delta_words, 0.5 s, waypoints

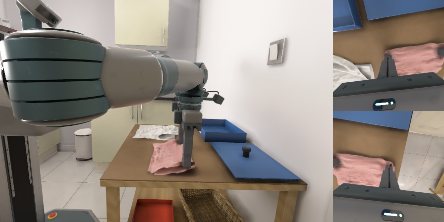R 70 245 486, 0 100 0, 0 0 -100, 2. L 70 245 677, 0 100 1, 1 1 -100, 2. Base. Camera 278, 1 18 98, 100 -4 0

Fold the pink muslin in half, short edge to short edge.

R right 12 down 10 near 2 tipaway 0 close 2 L right 12 down 10 near 2 tipaway 0 close 2 B500500500
